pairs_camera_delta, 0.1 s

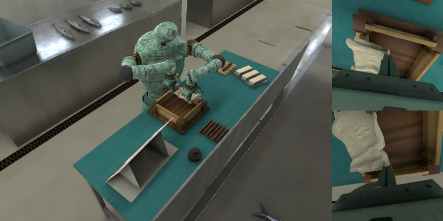R 49 -135 1579, 13 71 70, -65 59 -48, 2. L 151 -73 1517, -1 62 79, -65 59 -47, 2. Base. Camera 1162, 0 -70 -71

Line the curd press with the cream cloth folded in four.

R: position x=-15 y=+25 z=+1 rotation rx=+0.2 ry=+0.2 rz=-0.2 grip=-2 | L: position x=-15 y=+25 z=+1 rotation rx=-0.2 ry=+0.0 rz=+0.0 grip=-2 | base forward=+0 left=+0 turn_left=+0.0
